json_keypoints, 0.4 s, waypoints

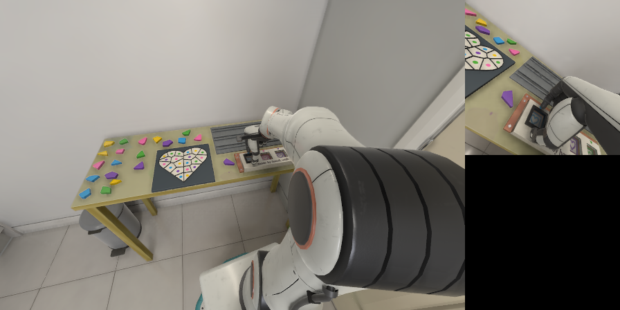R 526 -150 52, 0 0 -100, 99 -14 0, 35, tips 21 27 177, 22 105 178, 9 62 105, -14 57 93, -31 55 85. Base. Camera 18 128 603, 68 -25 -69, -34 -94 0
{"arm": {"points": [525.6, -149.5, 172.2, 498.7, -145.9, 52.1, 553.4, -153.5, 52.3], "thumb": [21.2, 27.0, 176.8], "index": [21.6, 105.5, 178.0], "middle": [9.0, 61.6, 105.1], "ring": [-14.0, 56.7, 93.2], "little": [-30.6, 55.4, 84.5]}, "base": [0.0, 0.0, 0.000]}

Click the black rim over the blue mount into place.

{"arm": {"points": [524.5, -150.3, 167.1, 498.7, -145.5, 46.8, 552.9, -153.1, 47.3], "thumb": [21.3, 26.9, 177.1], "index": [21.6, 105.4, 178.0], "middle": [8.9, 62.0, 106.0], "ring": [-14.1, 56.9, 93.6], "little": [-30.3, 55.1, 84.2]}, "base": [0.3, -0.4, 0.000]}
